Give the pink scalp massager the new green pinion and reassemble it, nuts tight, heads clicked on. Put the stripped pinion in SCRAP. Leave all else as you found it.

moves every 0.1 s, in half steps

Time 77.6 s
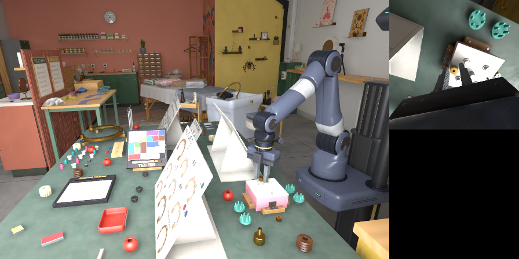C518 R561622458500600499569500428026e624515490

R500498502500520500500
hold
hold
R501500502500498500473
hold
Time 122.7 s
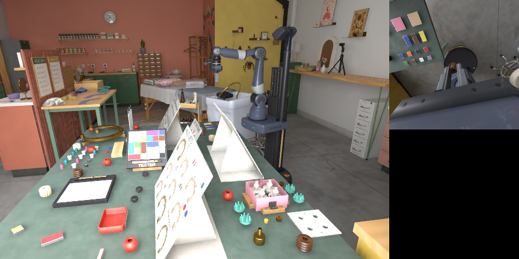C518 R542563738501600500482500598016e624509751

B513435576
B514433579
B514431582
B514431581
B514431582
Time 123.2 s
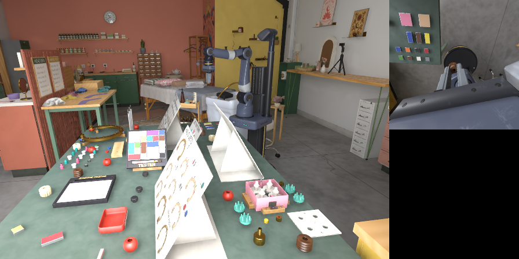C518 R525563735500600501451500587016e600509772

B515431582
B514433579
B514434578
B513438574
B512440570
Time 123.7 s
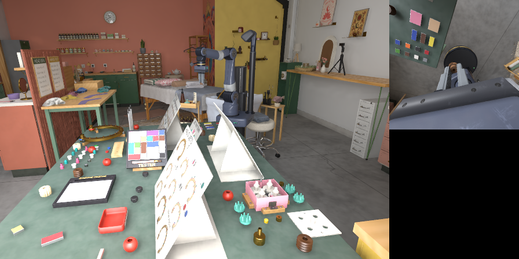C518 R510563727500600501427500569016e572509785

B510444565
B509449560
B509454555
B508458550
B506463543
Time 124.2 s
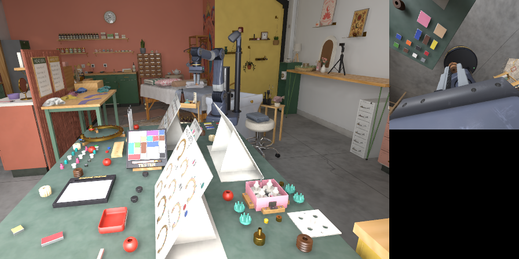C518 R503563719500600501415500552016e548509789

B505470535
B504476529
B503483520
B501489512
B500495506
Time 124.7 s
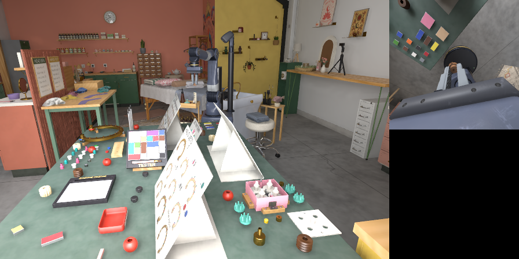C518 R499563714500600501409500542016e538509789

B501496502
B503491501
B504484501
B505477502
B507470504
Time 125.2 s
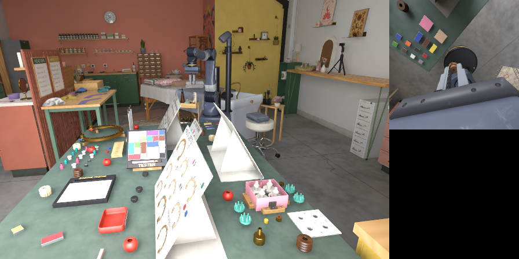C518 R493563713500600501409500541016e531509788

B509463505
B511457505
B512453505
B513448506
B514444507
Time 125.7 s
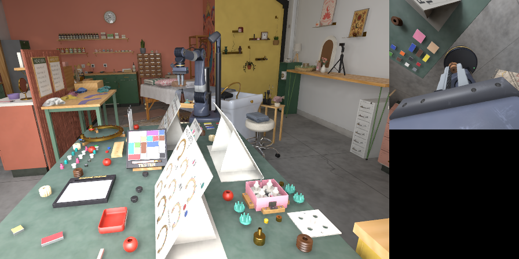C518 R470563709500600501408500539016e507509785

B515439508
B516436508
B516434508
B517433508
B517433508
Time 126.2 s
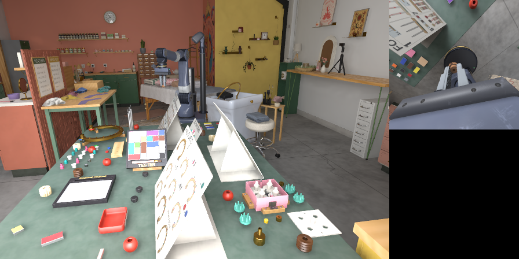C518 R436563702500600501407500536016e471509779

B517431508
B516432508
B516433508
B516435508
B516439507
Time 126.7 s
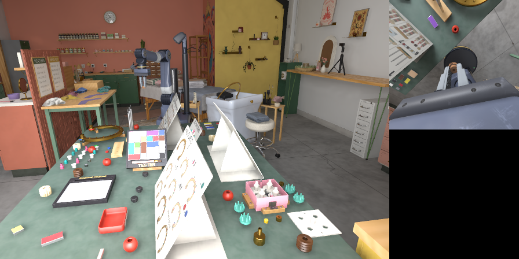C518 R401563694500600501406500534016e434509772

B515441507
B514445507
B512449506
B511454505
B510460505
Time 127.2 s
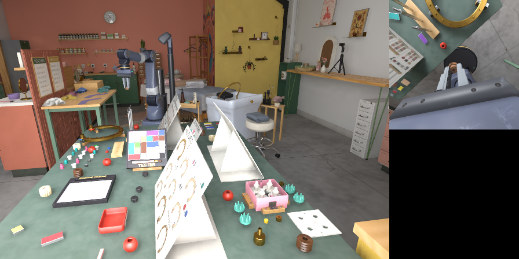C518 R374563687500600501405500531016e405509766

B509466504
B507473503
B505480503
B503486502
B501493501
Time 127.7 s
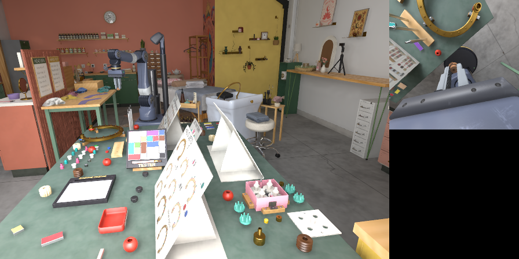C518 R362563683500600501405500530016e391509762

hold
hold
hold
hold
hold
E508500
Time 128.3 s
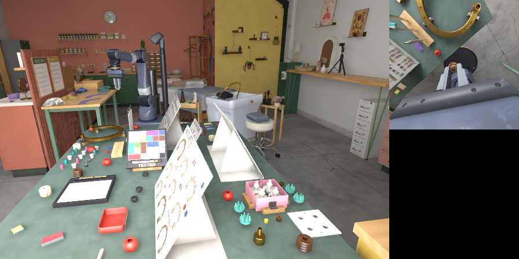C518 R361563683500600501405500530016e391509762

E527500
E555500
E586500
E615500
E637500
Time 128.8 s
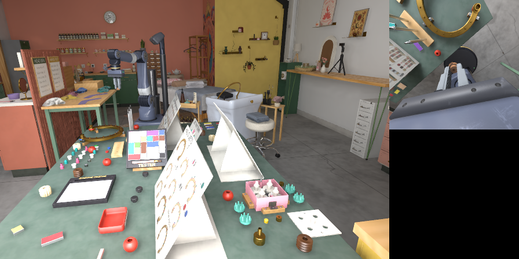C518 R361563683500600501405500530016e391509762

E653500
E659500
E656500
E646500
E627500
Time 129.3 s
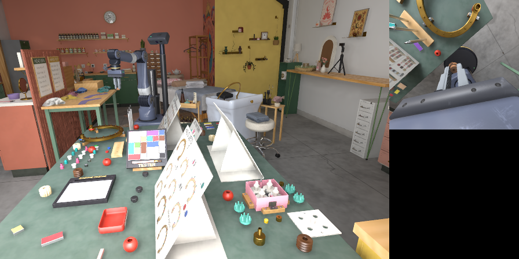C518 R361563683500600501405500530016e391509762

E601500
E570500
hold
hold
hold
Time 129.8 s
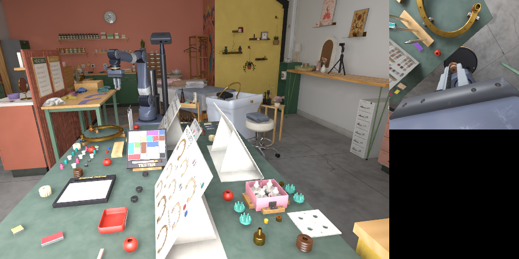C518 R361563683500600501405500530016e391509762

hold
hold
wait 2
B500499500
B500493501
B500483503
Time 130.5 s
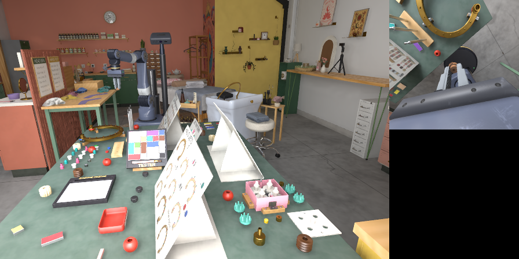C518 R360563683500600501405499530016e390509762

B500472505
B500463507
B500455509
B499448510
B499442510
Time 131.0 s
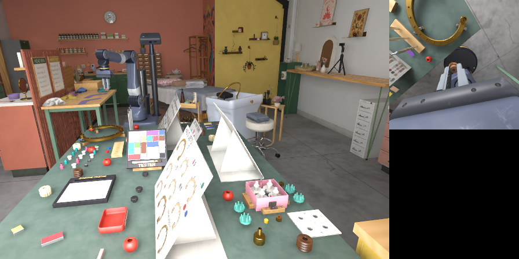C518 R339563682500600501404500527016e368509762

B500438511
B500435512
B500434513
B500433513
B500435512
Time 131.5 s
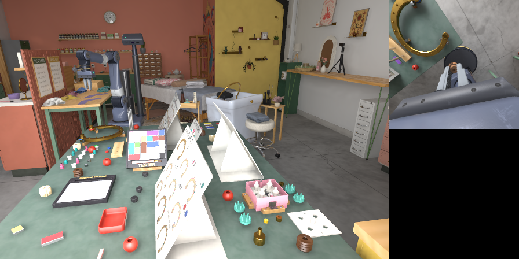C518 R307563679500600501402500522016e334509761

B500439511
B500443511
B500451509
B500457508
B500465506
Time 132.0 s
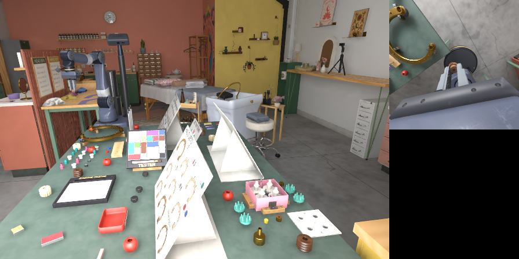C518 R282563676500600501402500519016e305509758

B500474505
B500483503
hold
B500497504
B500492511
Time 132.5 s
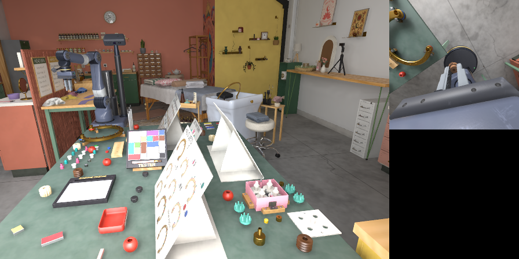C518 R278563675500600501402500517016e297509757

B501485518
B502479525
B503473532
B504467539
B505462546
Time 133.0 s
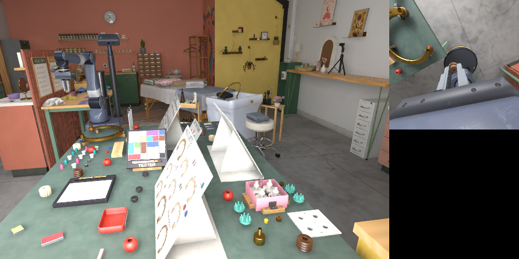C518 R276563670500600501400500505016e287509754

B506458552
B507454556
B508449563
B508446567
B509442572
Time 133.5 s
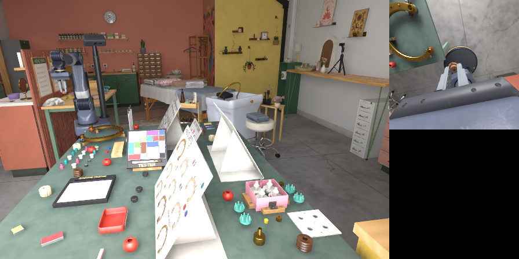C518 R276563660500600501401500484016e267509744

B509439574
B510437577
B511435579
B511434581
B511433582
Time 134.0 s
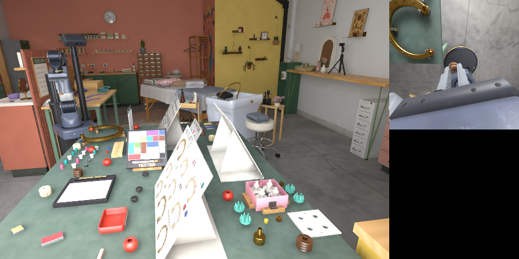C518 R279563645499600500412500453016e245509724

B511433583
B511434581
B510434581
B510436578
B510439575
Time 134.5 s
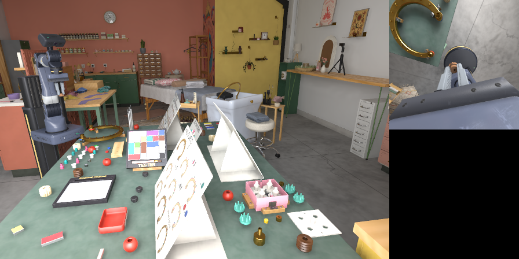C518 R286563633499600500430500428016e230509697

B510441573
B509444570
B508447565
B507451560
B506455555
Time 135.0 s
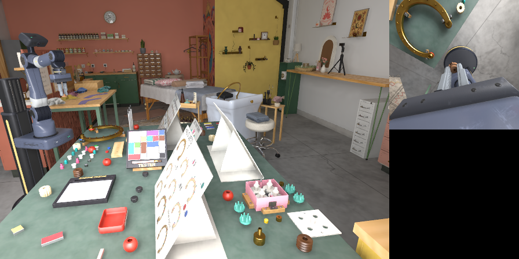C518 R294563626499600500449500414016e224509672

B505461548
B504466542
B503470537
B503476529
B502482522
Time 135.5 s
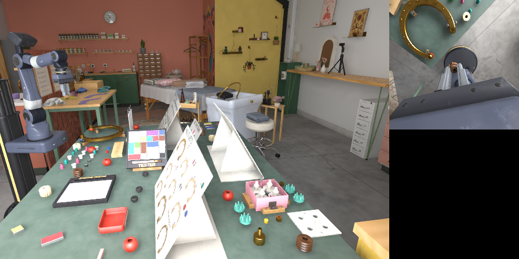C518 R301563622499600500464500407016e224509657

B501488515
B500494507
B501497502
B502495500
B503489501
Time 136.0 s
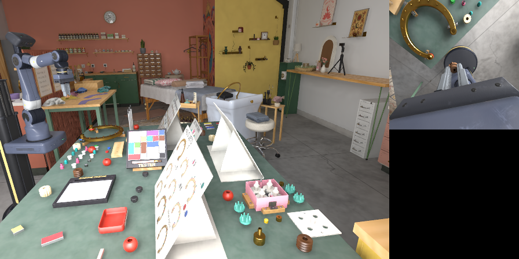C518 R302563620499600500466500406016e224509654

B504482502
B506477503
B507472503
B508467504
B510463505
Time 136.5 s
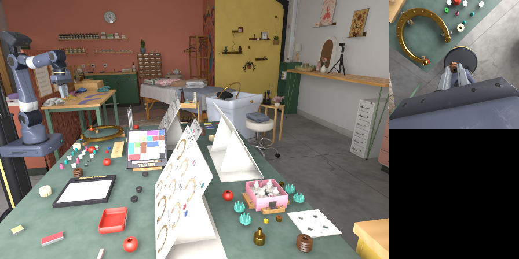C518 R305563606499600500467500406016e227509640

B511458505
B512453506
B513450506
B514446507
B515442507
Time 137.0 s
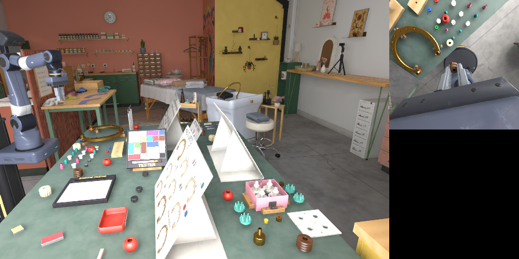C518 R313563581499600500469500405016e233509614

B516439507
B517437508
B518434509
B517433508
B517432508
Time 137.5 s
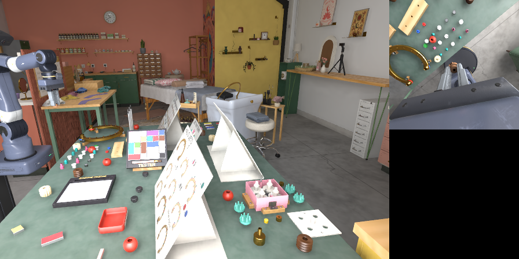C518 R323563548499600500472500404016e242509579

B518431509
B519430509
B519429508
B518430508
B518431509
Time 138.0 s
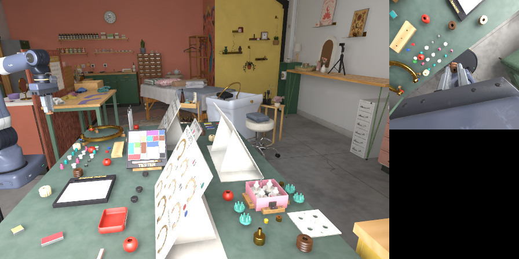C518 R334563516499600500475500403016e254509541

B518434509
B517435508
B517436508
B516439507
B515442507
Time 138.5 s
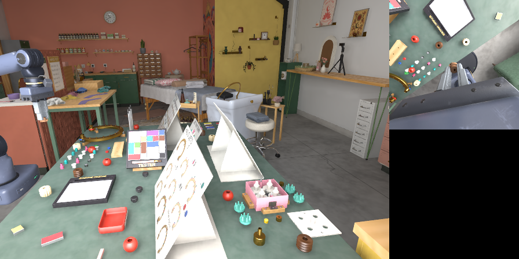C518 R348563481499600500478500402016e265509507

B514445507
B514449507
B512453506
B511458505
B510462504
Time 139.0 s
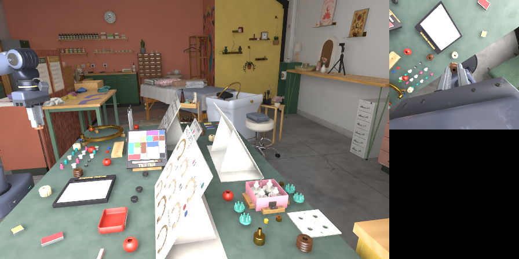C518 R358563457499600500481500402016e275509480

B508467504
B507472504
B506477503
B505483502
B503488501
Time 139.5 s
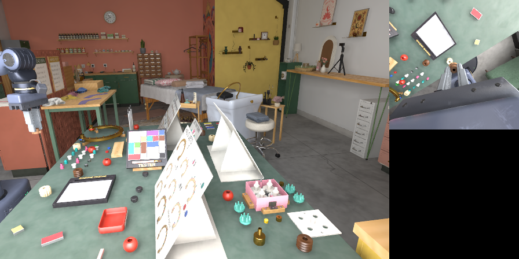C518 R363563446499600500482500402016e280509467

B501494501
hold
hold
hold
hold
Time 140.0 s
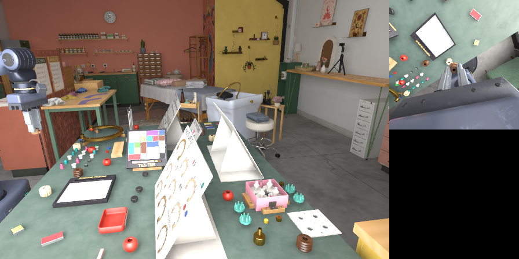C518 R363563446499600500482500402016e281509465

R522516491
R546534481
R563548474
R572552471498500498500
R576556470498502498500
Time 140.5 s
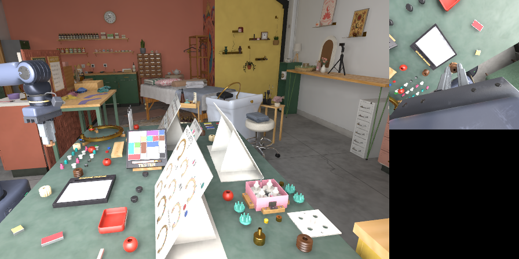C518 R378574440499600500482499402016e294511462

R576558470497504495500
R576558468497504495500
R574556470495504495500
R576558468495504495500
R576556470495504495500
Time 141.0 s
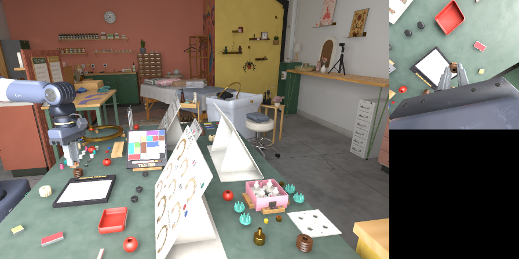C518 R397589432502600496478497402016e314518457

R574556470497504495500
R576556470497504495500
R574558470497504495500
R572560471
R569564473498502498500
